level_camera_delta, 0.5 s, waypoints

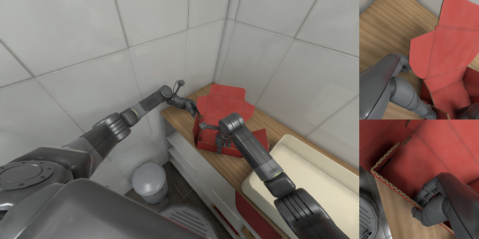R 191 632 324, -1 89 -45, 18 44 88, 3, tips 15 34 124, 20 51 123, 4 53 123, -12 51 121, -28 53 109. L 103 579 517, 68 46 -57, -40 -42 -81, 96, tips 15 12 123, 21 -106 124, 4 -106 125, -13 -107 122, -28 -104 102. Base. Head 22 50. Camera 1449, 0 77 64, 100 0 0

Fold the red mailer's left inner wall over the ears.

R500506497498500500498t500506499i500504502m500503501r500500500l500500500 L514473451525499488500t500500500i500500500m500500500l500500500 B500500500 E500500
